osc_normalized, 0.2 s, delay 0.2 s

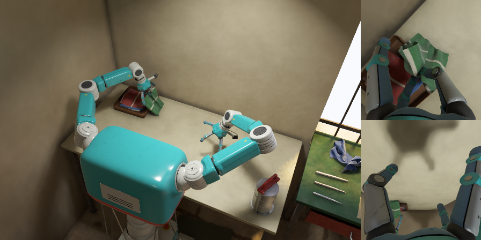R 452 -203 104, -7 46 -89, -77 54 34, 110, tips 0 -62 123, 96 0 108, 0 62 123, -96 0 108. L 623 265 117, 23 -20 -95, 0 -98 21, 0, tips 0 2 121, 76 0 122, 0 -10 121, -75 0 122. Base. Camera -716 -554 1460, 64 29 -71, 41 -91 0

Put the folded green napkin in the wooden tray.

[0.000, 0.000, 0.000, 0.000, 0.000, 0.000, -0.75, 0.000, 0.000, 0.000, 0.000, 0.000, 0.000, 0.000, 0.000, 0.000, 0.000, 0.000, 0.000, -0.001, 0.119, -0.002, 0.000, 0.000, 0.000, 1.00, 0.000, 0.000, 0.000, 0.000, 0.000, 0.000, 0.000, 0.000, 0.000, 0.000, 0.000, 0.000, 0.000, 0.000, 0.000]
